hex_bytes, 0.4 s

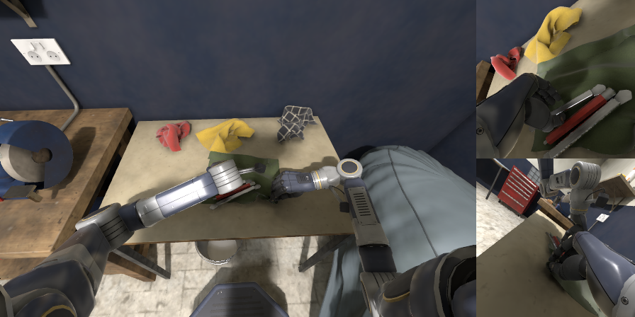R 125 578 308, -53 85 -2, -85 -53 -3, 0, tips 16 47 123, 22 58 126, 4 44 124, -13 47 122, -28 49 109. L -45 583 372, 0 100 0, 27 0 -96, 24, tips 15 -27 125, 21 -66 126, 4 -66 125, -13 -67 122, -27 -68 110. Base. Head -3 50. Camera 1402, 0 77 64, 100 0 0

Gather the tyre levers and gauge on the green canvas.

800800800800800800FFF8008008008008008008008008008008008008008008007FA7FF818800800800CDB8017C280080084180080083480080383C7F67FF836800800800800800800
